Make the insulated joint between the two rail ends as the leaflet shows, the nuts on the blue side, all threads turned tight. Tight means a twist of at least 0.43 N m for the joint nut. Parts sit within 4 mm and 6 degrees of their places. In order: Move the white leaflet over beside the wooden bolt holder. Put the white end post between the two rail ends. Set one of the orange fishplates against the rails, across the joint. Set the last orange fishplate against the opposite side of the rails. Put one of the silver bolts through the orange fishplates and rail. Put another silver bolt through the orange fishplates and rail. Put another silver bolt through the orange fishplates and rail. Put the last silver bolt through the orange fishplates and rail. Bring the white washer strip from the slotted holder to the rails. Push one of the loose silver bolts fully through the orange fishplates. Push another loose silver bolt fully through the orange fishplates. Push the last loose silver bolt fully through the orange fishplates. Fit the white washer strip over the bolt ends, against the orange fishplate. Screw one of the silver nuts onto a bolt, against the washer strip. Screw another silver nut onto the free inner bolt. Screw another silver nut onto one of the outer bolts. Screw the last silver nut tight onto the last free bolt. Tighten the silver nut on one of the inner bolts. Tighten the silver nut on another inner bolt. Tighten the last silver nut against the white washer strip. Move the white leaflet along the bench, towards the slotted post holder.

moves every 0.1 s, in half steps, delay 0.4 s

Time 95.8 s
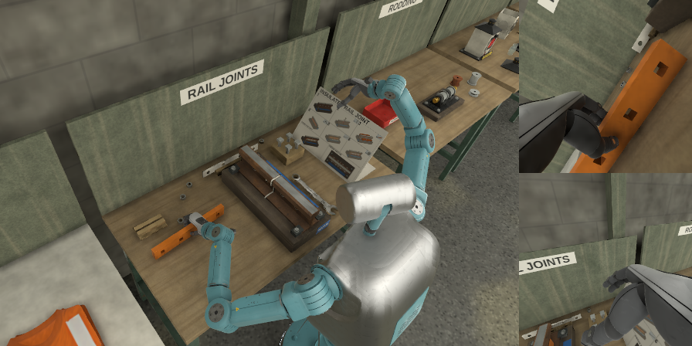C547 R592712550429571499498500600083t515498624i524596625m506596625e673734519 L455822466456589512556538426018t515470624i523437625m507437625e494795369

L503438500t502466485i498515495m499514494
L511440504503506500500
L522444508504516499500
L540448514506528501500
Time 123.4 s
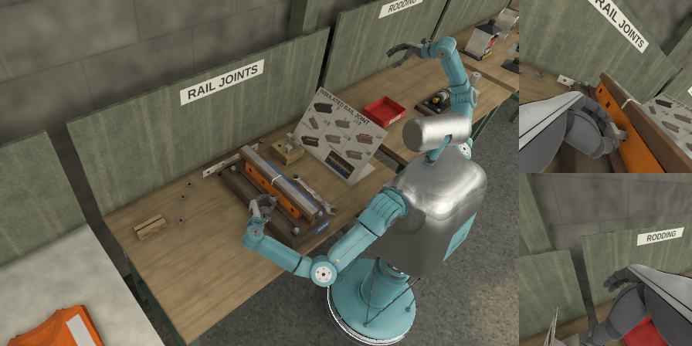C547 R665712628429571500500500600083t515498624i524596625m506596625e746734594 L536803492573526563565499424020t516471624i523436626m507436625e580803415

L508500506
L509498508
L509498508
L508500506
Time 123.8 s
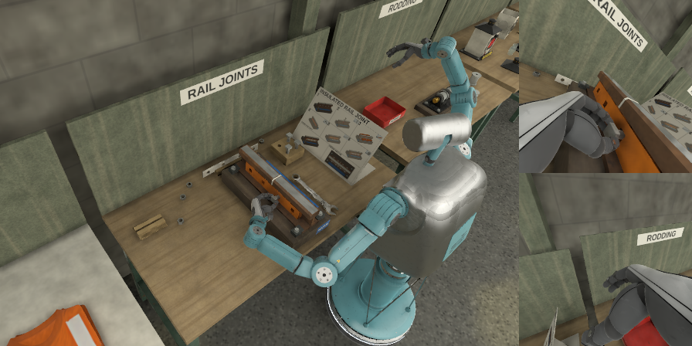C547 R665712628429571500500500600083t515498624i524596625m506596625e746734594 L537803493573526562565499424020t516471624i523436626m507436625e581804415

L505500503
hold
hold
hold
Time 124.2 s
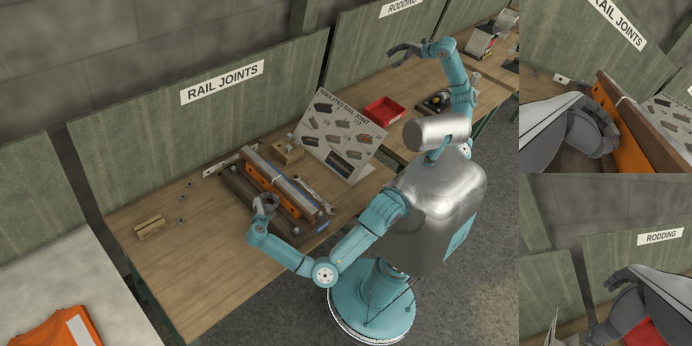C547 R665712628429571500500500600083t515498624i524596625m506596625e746734594 L539803495573526563565499424020t516471624i523436626m507436625e582804415

Lt501488497i500506498m499505498
Lt500499500i500501500m500501500
Lt500501500i500499500m500499500
Lt500501500i499498500m500498500
Lt500501500i500498500m500498500
Lt500502500i500497500m500497500
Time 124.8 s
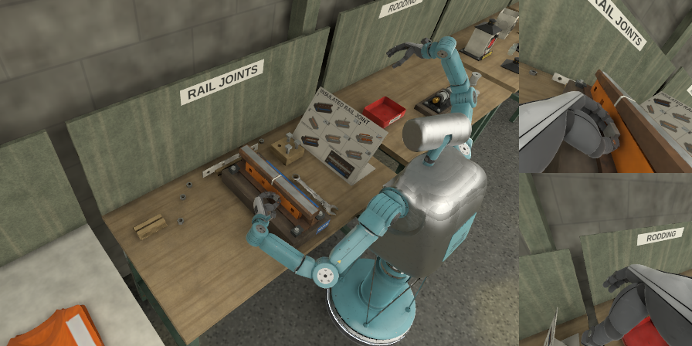C547 R665712628429571500500500600083t515498624i524596625m506596625e746734594 L540803495573526563565499424021t516472624i524436626m506436625e583805414

Lt500505500i500494500m500495500
hold
Lt500502500i500497500
hold
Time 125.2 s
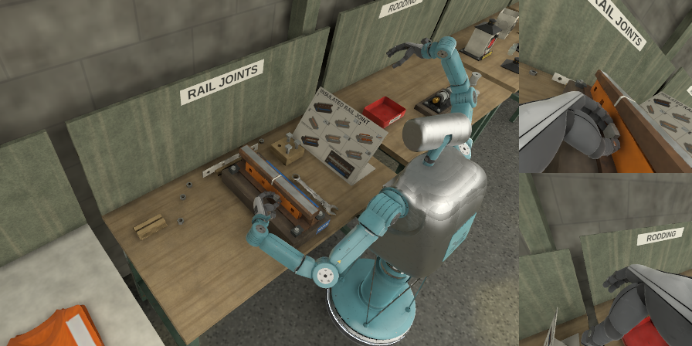C547 R665712628429571500500500600083t515498624i524596625m506596625e746734594 L540803495573526563565499424026t515474625i523433626m506433625e583805414

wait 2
L480500482t500504500i500496500m500496501
L461496468
L457478470495500504500m500496500
L467454485490500510500
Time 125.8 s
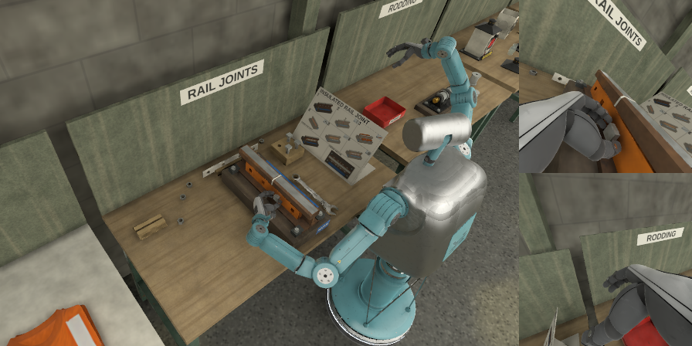C547 R665712628429571500500500600083t515498624i524596625m506596625e746734594 L540803495573526563565499424034t515478625i523428626m507429625e583805414

L485426513486500517500e466448484
L503406539481500524500
L517396559478500526500
L523396569476500527500
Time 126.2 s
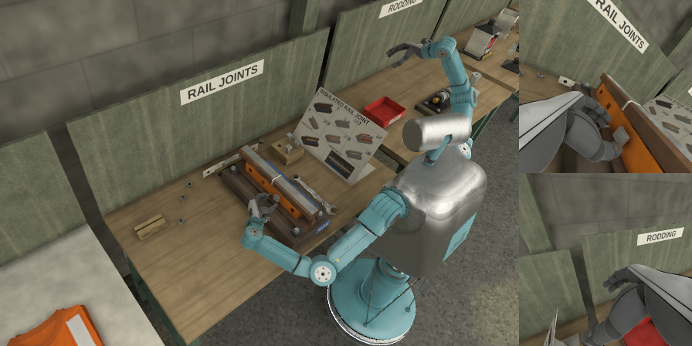C547 R665712628429571500500500600083t515498624i524596625m506596625e746734594 L533802490573527562565498424041t515481625i523425626m507425626e579801415

L523410566479500525500
L522428562482500522500
L521440558484500521500e464446535
L520444559482500522500e464470558
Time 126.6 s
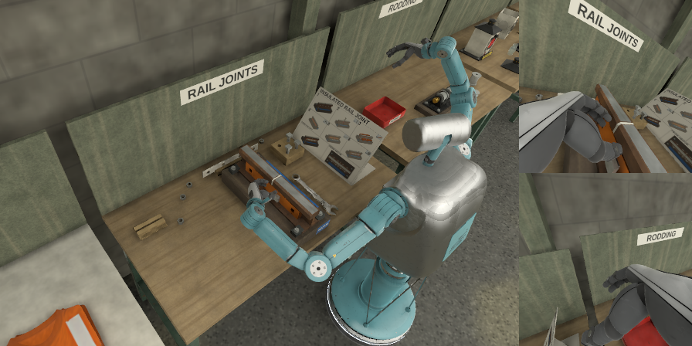C547 R665712628429571500500500600083t515498624i524596625m506596625e746734594 L533784497568547557565499424042t515481625i523424626m507424625e571789412

L524448563482502522500
L525450568482500522500
L530448584477500529500
L538448603472502536500
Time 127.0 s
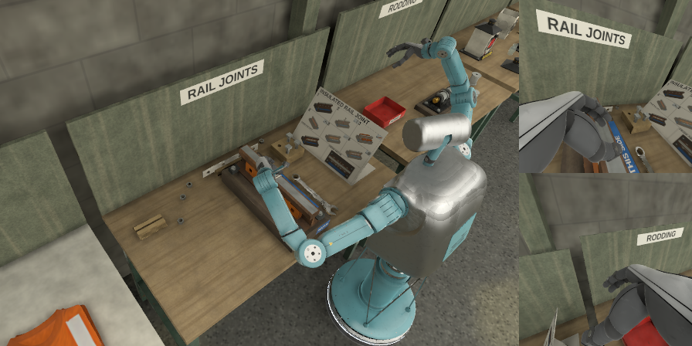C547 R665712628429571500500500600083t515498624i524596625m506596625e746734594 L538769510558566548565499424042t515482625i523424626m507424625e562773416

L545456618469502541500
L546472622466500544500
L543494622464500545500
L541518622466502544500
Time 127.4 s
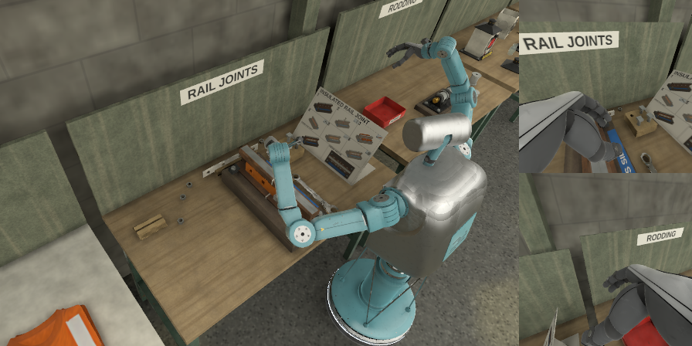C547 R665712627429571500500500600083t515498624i524596625m506596625e746734594 L542759524545582537565499424042t515482625i523424626m507424625e555768436

L538546616466502541500
L534568607469502538500
L526588592472502536500
L521602579476502530500
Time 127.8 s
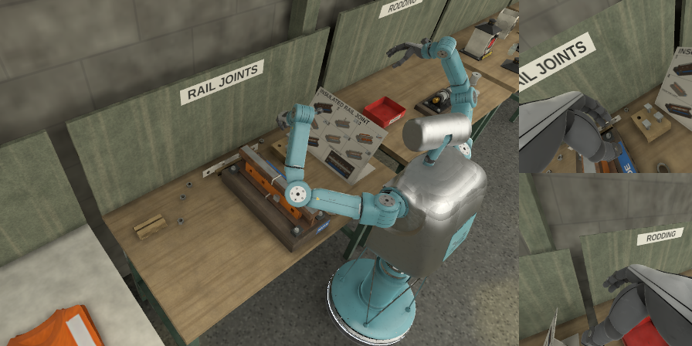C547 R665712628429571500500500600083t515498624i524596625m506596625e746734594 L551754548517598513564499423042t515482625i523424626m507424625e555755469

L515614563481502524500
L510620546487502519500e529540538
L504608527492500512500
L501582514497500505500
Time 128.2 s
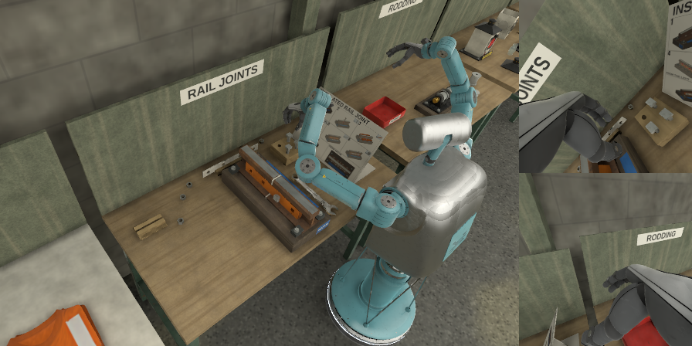C547 R665712628429571500500500600083t515498624i524596625m506596625e746734594 L557766570488599490563500423042t515482625i523424626m507424625e566751492

L501548504
hold
hold
L500500500
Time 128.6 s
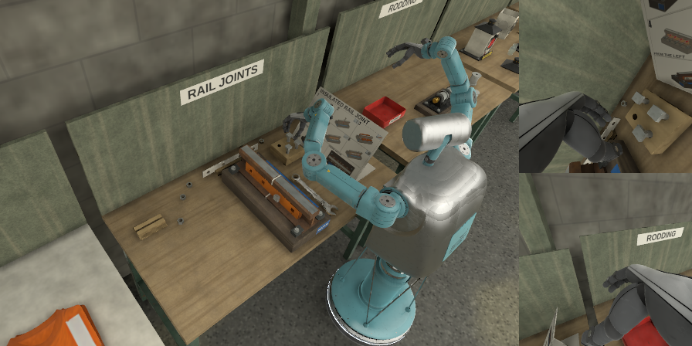C547 R665712628429571500500500600083t515498624i524596625m506596625e746734594 L559789580474594479563500423042t515482625i523424626m507424625e573758501

L500502500
L500518500
L500540500500502500500
L500548500
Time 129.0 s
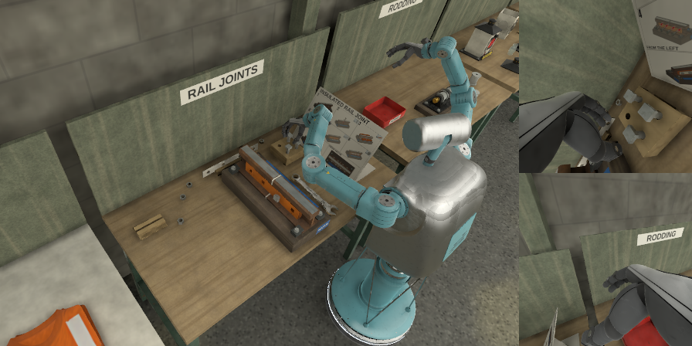C547 R665712628429571500500500600083t515498624i524596625m506596625e746734594 L559795580473594479563500422042t515482625i523424626m507424625e573761501

L501540502
L501532502
L500528500
L500520500
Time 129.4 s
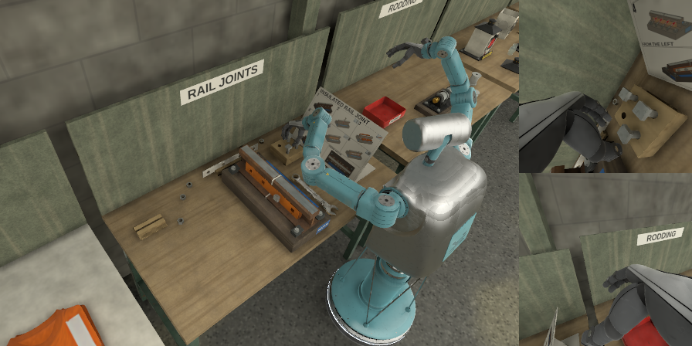C547 R665712628429571500500500600083t515498624i524596625m506596625e746734594 L559801580473594479562500422042t515482625i523424626m507424625e573764500

hold
hold
hold
Lt500494500i500506500m500504500
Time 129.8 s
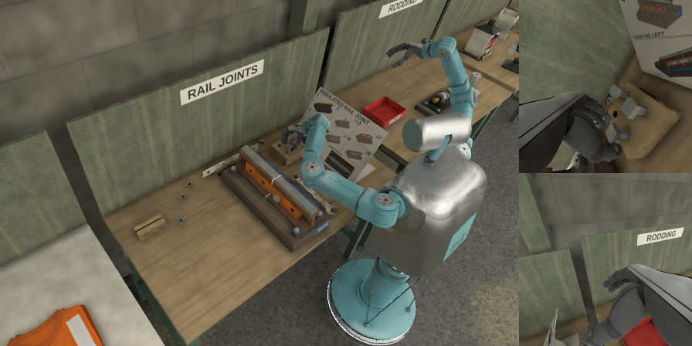C547 R665712628429571500500500600083t515498624i524596625m506596625e746734594 L560807581473594479562500422042t515482625i523424626m507424625e573768500

Lt500493500m500505500
Li500506499
Lt500495499i500507499m500505500
Lt500495500m500505500
Lm500505500
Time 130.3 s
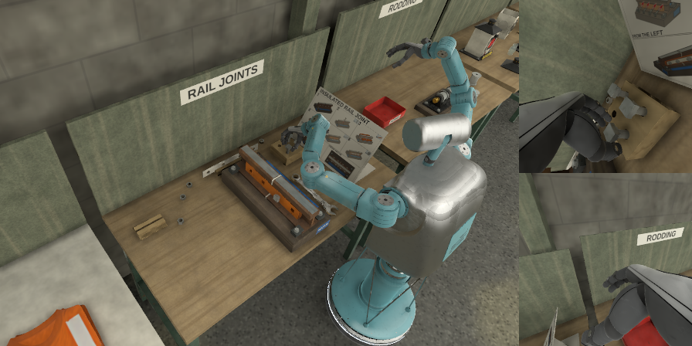C547 R665712628429571500500500600083t515498624i524596625m506596625e746734594 L560808581473594479562500422038t515479625i523427626m507426625e574768500

Lt500501500i500501500m500505500
Li500499500m500505500
Lt500497499i501500500m500501500
Lt501487497i500504499m500502498
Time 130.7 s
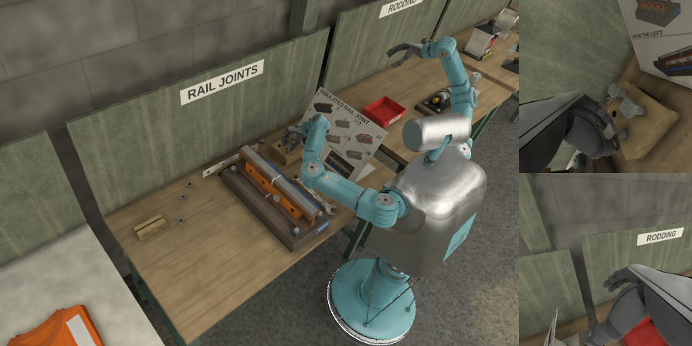C547 R665712628429571500500500600083t515498624i524596625m506596625e746734594 L560808581473594479562500422025t515473624i524434625m506432625e574768500

Lt502479494i499508498m500505497
Lt502478493i498510497m499509496
Lt501480494
Lt501481494m499510496
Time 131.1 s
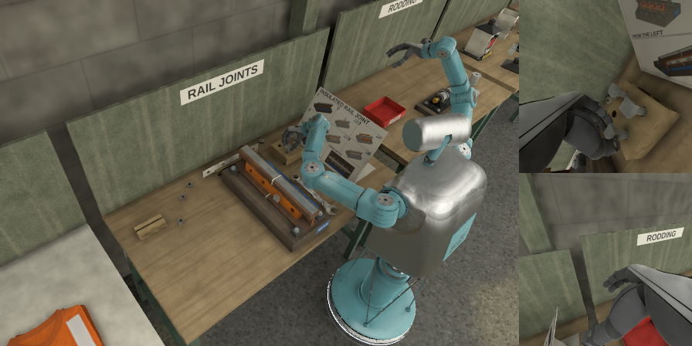C547 R665712628429571500500500600083t515498624i524596625m506596625e746734594 L560808581473594479562500422024t515474624i524434625m507435626e574768500

hold
hold
L500480500
L500462500
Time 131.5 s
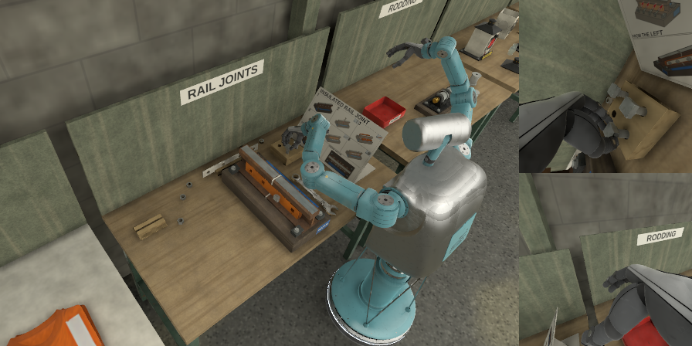C547 R665712628429571500500500600083t515498624i524596625m506596625e746734594 L560808581473594479562500422021t515470624i523434625m506434625e574768500

L500450500
L500450500
L500452500
L500452500
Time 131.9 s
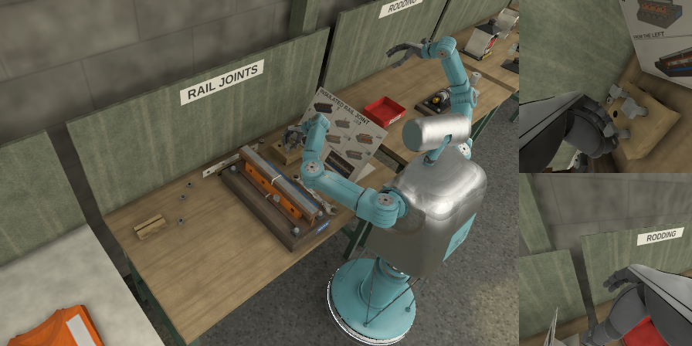C547 R665712628429571500500500600083t515498624i524596625m506596625e746734594 L560805581473594479562500422020t515470624i523434625m506434625e573768500

L497448500499500498500e500466503
L493440501500500497500e499462498
L487428500505500493500e497462497
L479418497508500491500e495458494
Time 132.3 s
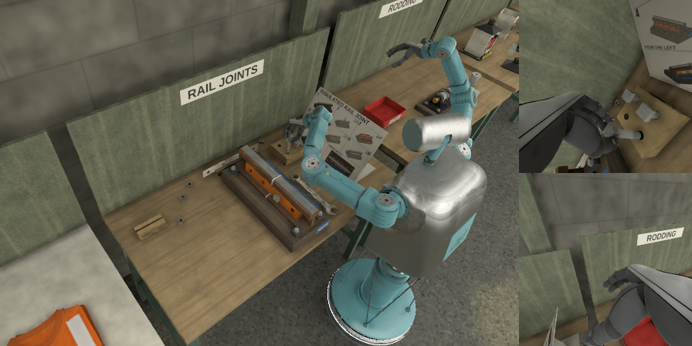C547 R665712628429571500500500600083t515498624i524596625m506596625e746734594 L560795581473594479562500422020t515470624i523434625m506434625e573763501

L466404489511500485500
L455396480516500482500
L445396465521500475500
L437402451524498473500
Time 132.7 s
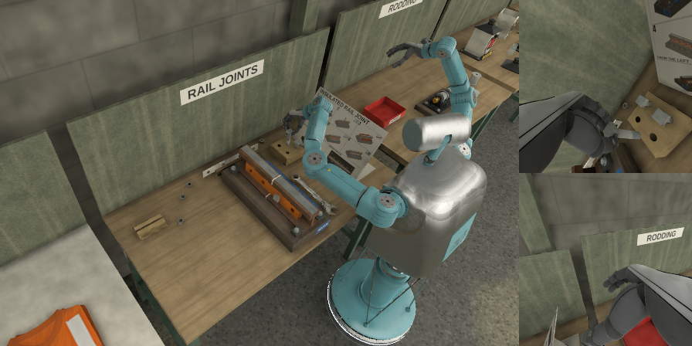C547 R665712628429571500500500600083t515498624i524596625m506596625e746734594 L558782581477595481562500422020t515470624i523434625m506434625e573756501

L433416434527498470500
L433432418527500467500
L434452404527500467500
L438470393527500467500e454522403
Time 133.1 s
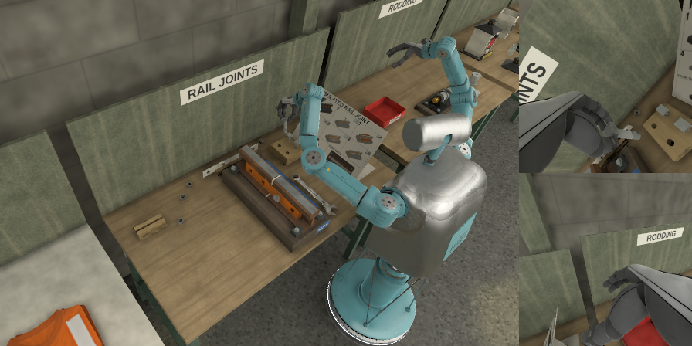C547 R665712628429571500500500600083t515498624i524596625m506596625e746734594 L548761576492599493562500422020t515470624i523434625m506434625e570746496

L443490386526500468500t500482494e459534394
L449504384524498470500
L458518382523498471500
L462528381521500472500
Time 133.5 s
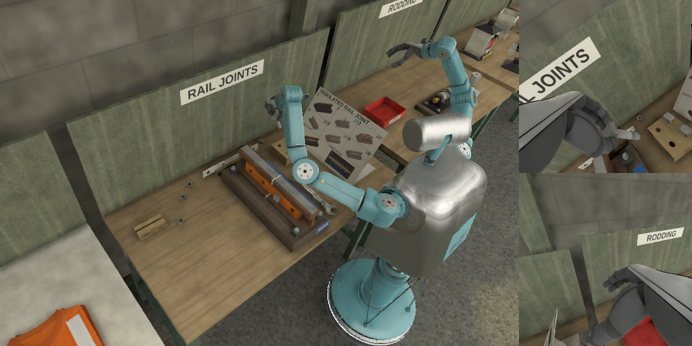C547 R665712628429571500500500600083t515498624i524596625m506596625e746734594 L535748559516598513563500422020t515470624i523434625m506434625e560745482

L468536382520500474500
L473542385521500475500
L477550387519500476500
L481556389518500478500
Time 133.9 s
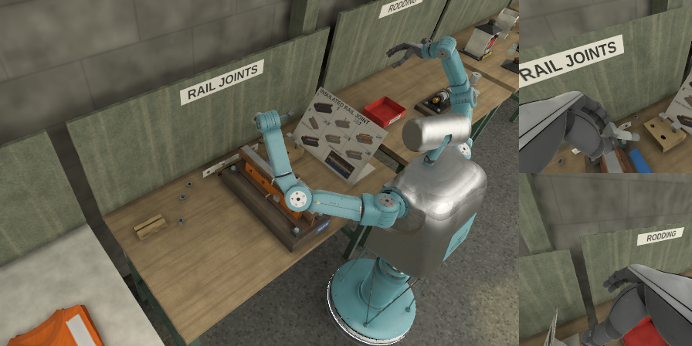C547 R665712628429571500500500600083t515498624i524596625m506596625e746734594 L525749534536588530563501423020t514470624i523435625m506434625e553754459

L486560392516500479500
L490562397515502480500e538512404
L496558410513502481500e535490414
L499554423512500483500e532490432
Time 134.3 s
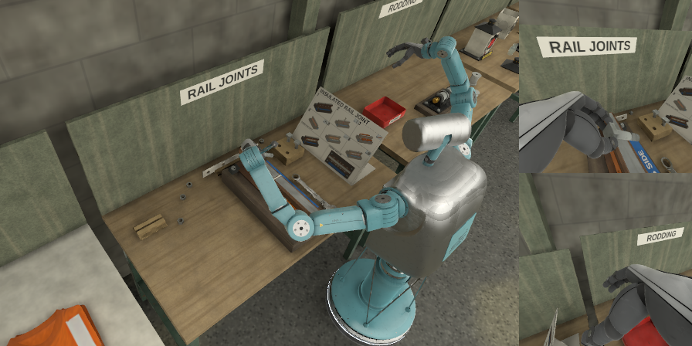C547 R665712628429571500500500600083t515498624i524596625m506596625e746734594 L520758510551575543564501423020t514470624i523435625m506434625e554765436

L501552429510500484500t503482494i499510497e528524462
L506564422510500484500e528558477
L511578413513500481500
L520586411515500480500
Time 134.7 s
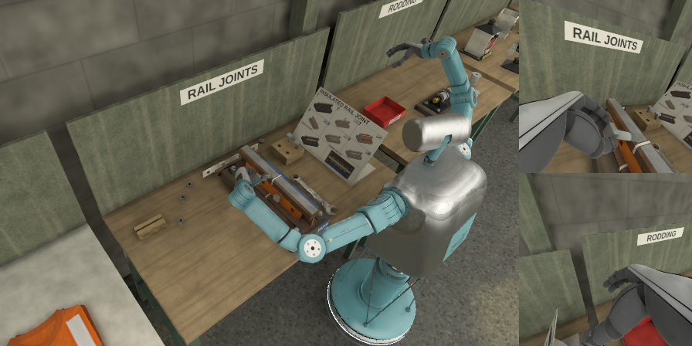C547 R665712628429571500500500600083t515498624i524596625m506596625e746734594 L518770490560562550564501423020t514470624i523435625m506434625e561767416

L532590417515502480500
L552590437513502481500
L566586461512502483500
L568560491507502489500
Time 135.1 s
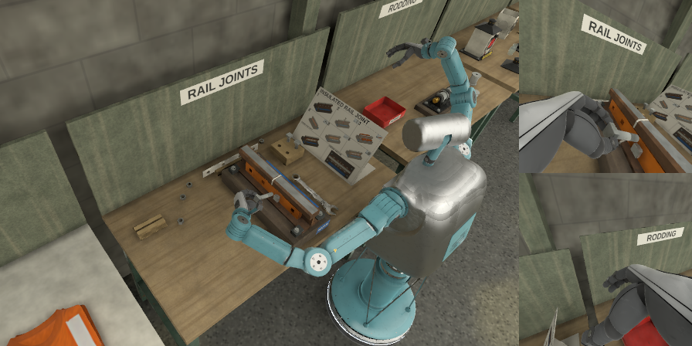C547 R665712628429571500500500600083t515498624i524596625m506596625e746734594 L519783474566550556564501423020t514470624i523435625m506435624e567776409

L558530514503502495500
L535510518
hold
L501500502
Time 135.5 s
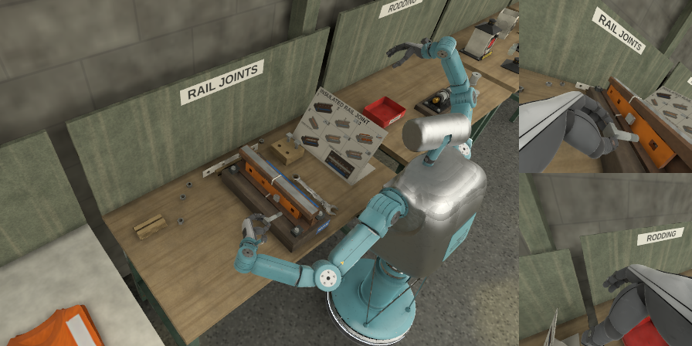C547 R665712628429571500500500600083t515498624i524596625m506596625e746734594 L530801462572536560564500423020t514470624i523435625m506435624e579792405

hold
L501500502502500499500
L503500503503498495500
L507502505506498492500
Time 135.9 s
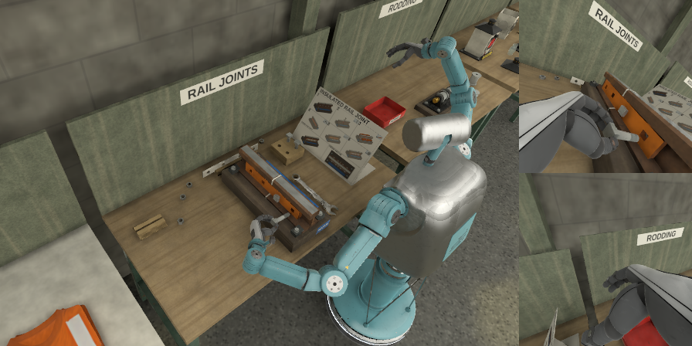C547 R665712628429571500500500600083t515498624i524596625m506596625e746734594 L536803464572535560564500423020t514470624i523435625m506435624e586798403

L508502506506498492500
L508502506506498492500e509506498
L509500508506498492500
L509500508
L509500508502500496500
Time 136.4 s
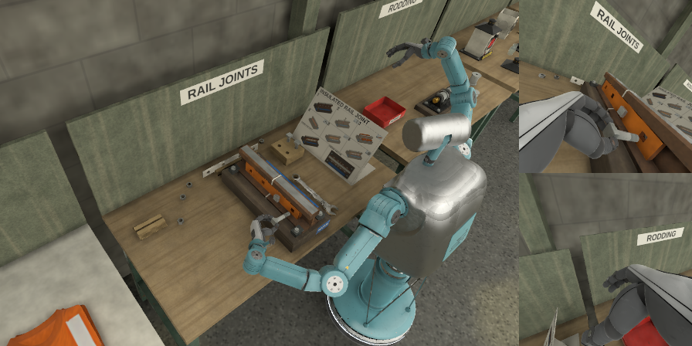C547 R665712628429571500500500600083t515498624i524596625m506596625e746734594 L537803465573531561564500423020t514470624i523435625m506435624e586799403

L508500506
L509500508502500499500
L509500508
L508500506
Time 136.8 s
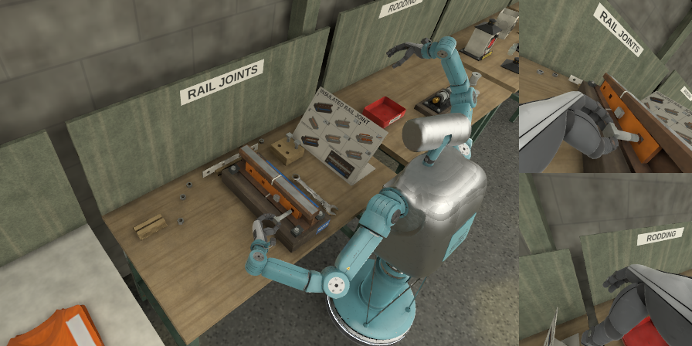C547 R665712628429571500500500600083t515498624i524596625m506596625e746734594 L539803467573525563565499424020t514470624i523435625m506435624e588800403

L509498505
L511498507
L509500508
L508500509
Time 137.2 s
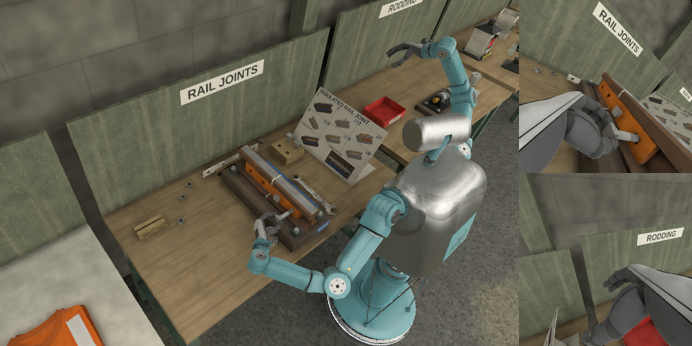C547 R665712628429571500500500600083t515498624i524596625m506596625e746734594 L541803468574524563565499424020t514470624i523435625m506435624e590801403

L508500506
L509498508t504482495i499510497m500509497
L509498508
L509500508
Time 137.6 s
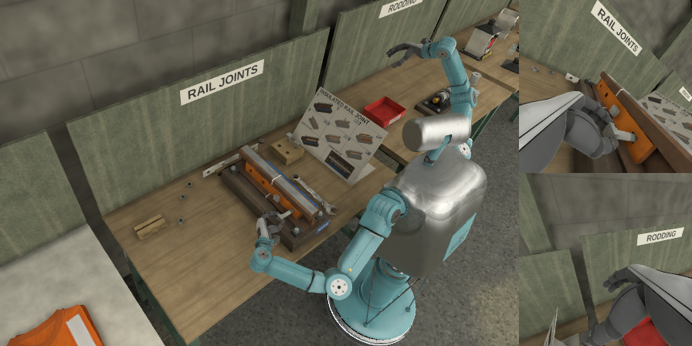C547 R665712628429571500500500600083t515498624i524596625m506596625e746734594 L543803470574524563565499424020t514470624i523435625m506435624e591802403

L508500506
L508500506
L509498508
L509498508
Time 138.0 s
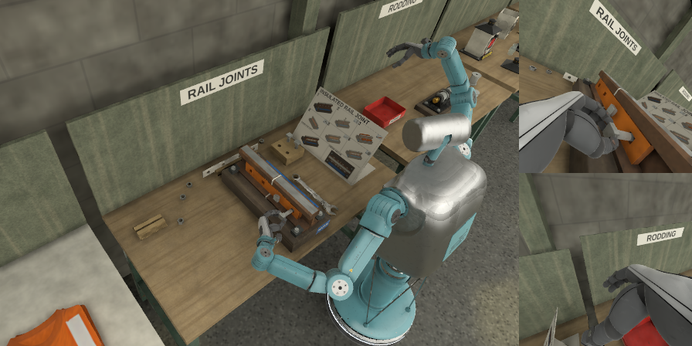C547 R665712628429571500500500600083t515498624i524596625m506596625e746734594 L545803472574524563565499424021t515471624i524435625m506435624e592803403

L509500508
L509500508
L509500508
L508498506
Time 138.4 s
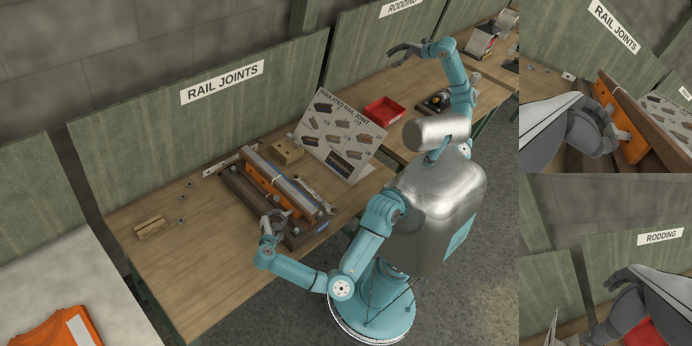C547 R665712628429571500500500600083t515498624i524596625m506596625e746734594 L547803473574524563565499424021t515471624i524435625m506435624e594804403

L508498506
L509500508
L509500508
L509500508
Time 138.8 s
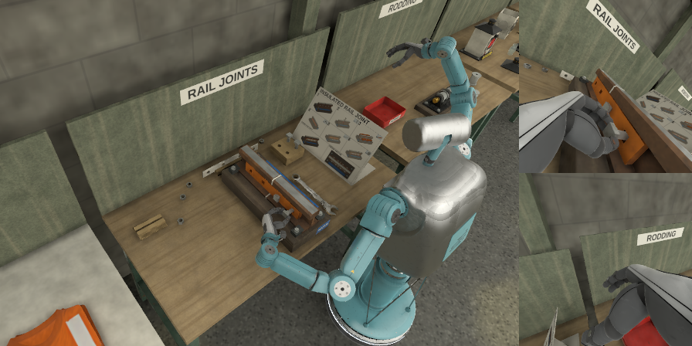C547 R665712628429571500500500600083t515498624i524596625m506596625e746734594 L549803475574524563565499424021t515471624i524435625m506435624e595805403

L509498508
L509500508
L511500507
L511500507
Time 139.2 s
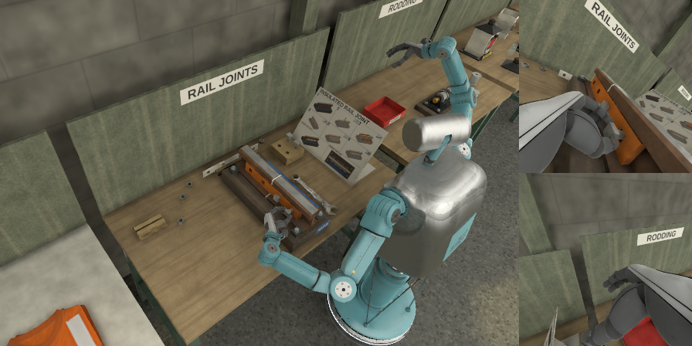C547 R665712628429571500500500600083t515498624i524596625m506596625e746734594 L551803476574524563565499424021t515471624i524435625m506435624e596806402

L508498506
hold
hold
Lt502482495m499507498
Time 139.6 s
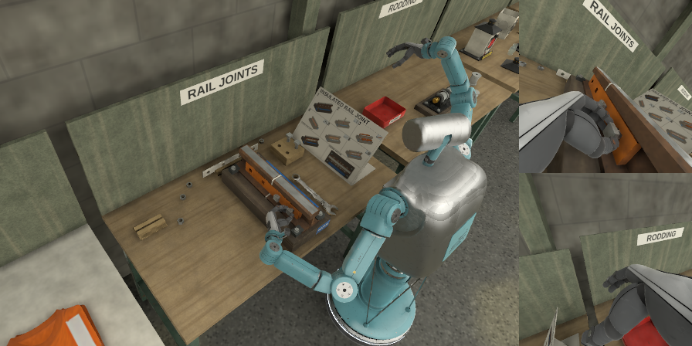C547 R665712628429571500500500600083t515498624i524596625m506596625e746734594 L553803478574524563565499424021t515471624i524435625m506435624e598806402

L500500500t501491498i499505499m500504499
Lt500501500i500499500m501500500
Lm500499500
Lt500501500i500498500m500498500
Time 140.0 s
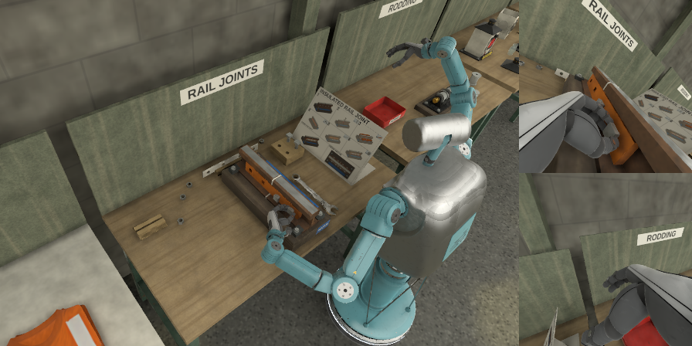C547 R665712628429571500500500600083t515498624i524596625m506596625e746734594 L554803479574524563565499424021t515471624i524435625m506435624e598807402

Lt501501500i500498500m500498500
Lt501503500i500497500m500497500
Lt501504500i500497500m500496500
Lt500504500m500498500
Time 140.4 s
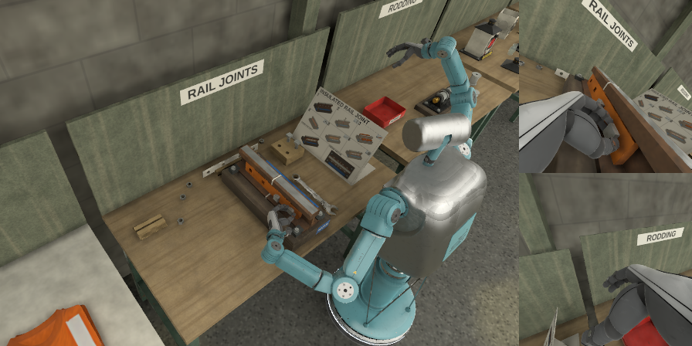C547 R665712628429571500500500600083t515498624i524596625m506596625e746734594 L554803479574524563565499424024t514473624i524434625m507434625e598807402

Li500498500m500498500
hold
hold
hold
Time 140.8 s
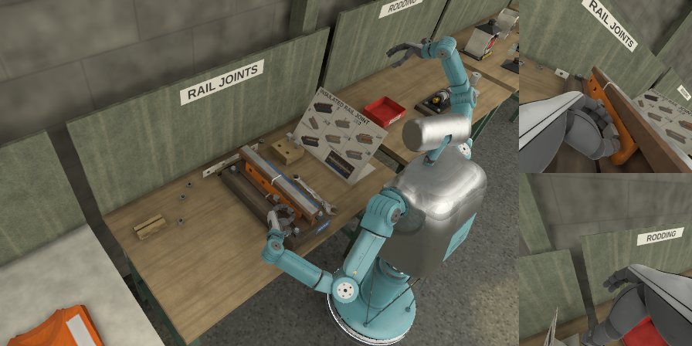C547 R665712628429571500500500600083t515498624i524596625m506596625e746734594 L554803479574524563565499424029t515475624i524431625m507431625e598807402

L480500482t500503500i500496500m500497500
L459498466500500503500t500504500m500496500
L452482464501502507500i500496500
L458464475501504514500
L477436501501510530500
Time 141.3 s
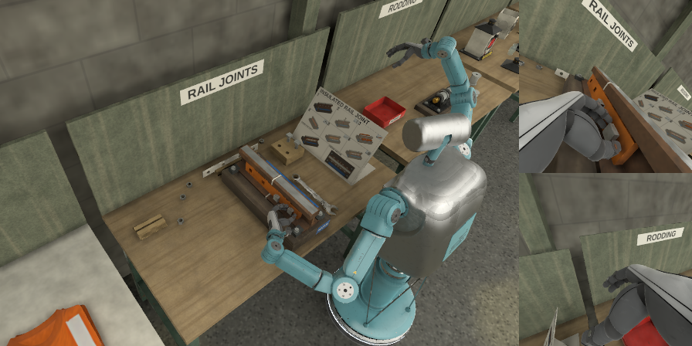C547 R665712628429571500500500600083t515498624i524596625m506596625e746734594 L553803478574524563565499424034t515478624i524429625m507429625e598807402

L497410528503514544500e458466503
L515398553503516551500e455464506
L525398568505518553500e450462512
L531402578503520554500e443454519
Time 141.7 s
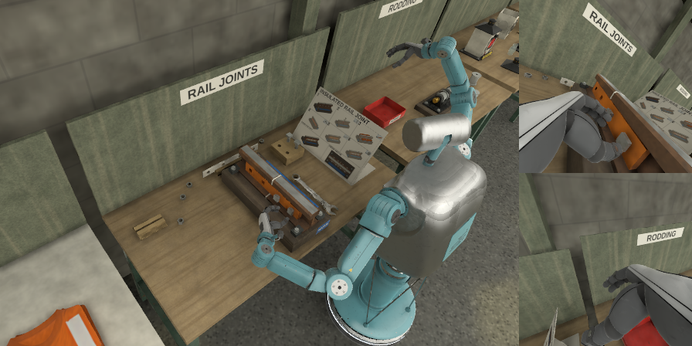C547 R665712628429571500500500600083t515498624i524596625m506596625e746734594 L544798472573529562564505423041t515481624i524425625m507425625e591803403

L531408586503522554500e437438521
L534416591503522554500e435422522
L533426594503522551500e440404518
L524450573503516539500e458406506
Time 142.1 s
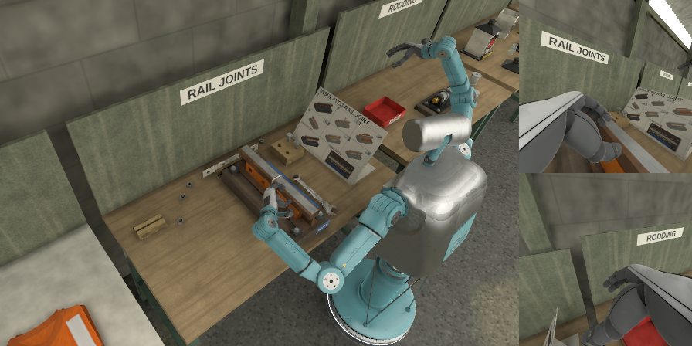C547 R665712628429571500500500600083t515498624i524596625m506596625e746734594 L547778484565554554546528416041t515481624i524425625m507425625e582795405

L515472550502510524500
L510482538501508517500
L509484534503508516500
L508484532501506517500
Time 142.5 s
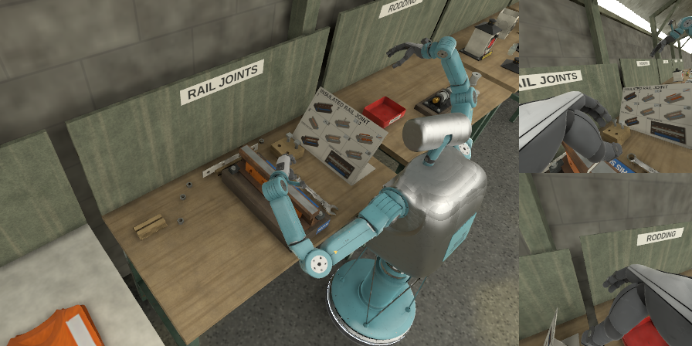C547 R665712628429571500500500600083t515498624i524596625m506596625e746734594 L554762502547575546518542411041t515481624i524425625m507425625e568778409

L508484535501506517500
L513480551501512523500e463546587
L519478577500518531500e454552633
L526474601499522540500e459524652
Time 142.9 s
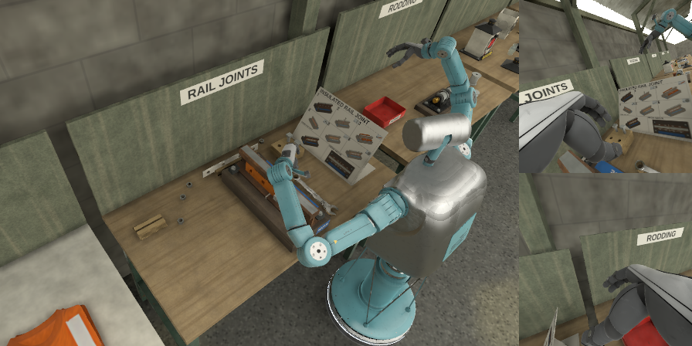C547 R665712628429571500500500600083t515498624i524596625m506596625e746734594 L556758510539581543506545411041t515481624i524425625m507425625e564763410

L530480612498526545500
L532488618497528547500
L529504621496530545500
L526518621495530541500
